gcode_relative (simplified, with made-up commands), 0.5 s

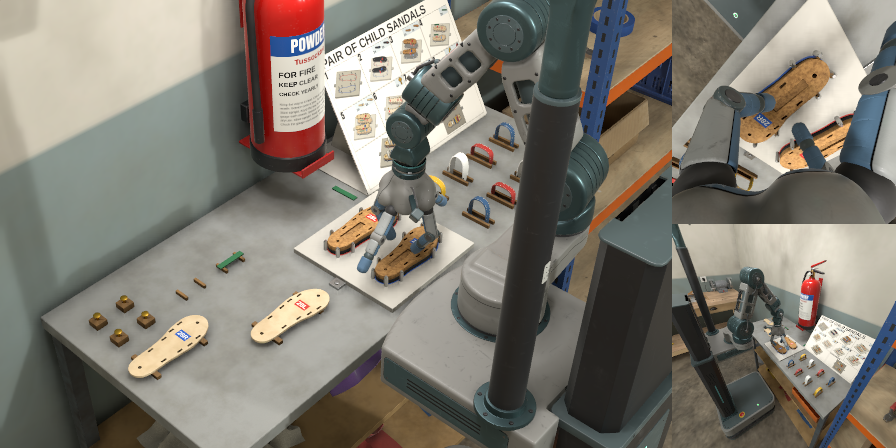R 348 -118 65, 1 0 -100, 100 5 1, 37, tips 0 -28 157, 124 0 138, 0 28 158, -124 0 138. Base. Camera -504 1022 1263, 52 -58 -63, -74 -67 0

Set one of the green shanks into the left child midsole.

G91 G1 X61.8 Y85.5 Z15.9 A2.0 B0.4 C-1.1 S0.0
M100 (thumb) 0.0 13.7 -6.7
M100 (index) -3.1 0.0 3.2
M100 (middle) 0.0 -22.2 -11.4
M100 (ring) 2.9 0.0 2.5
